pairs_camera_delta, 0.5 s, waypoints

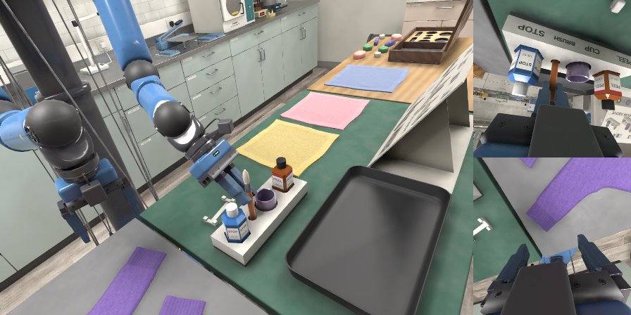R -256 128 575, 15 82 56, -79 44 -43, 94. L 21 80 596, 70 72 3, 53 -54 65, 12. Base. Camera 507, -15 -82 -56

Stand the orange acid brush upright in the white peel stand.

R: position x=+0 y=+0 z=+0 | L: position x=+2 y=+12 z=+9 grip=-3
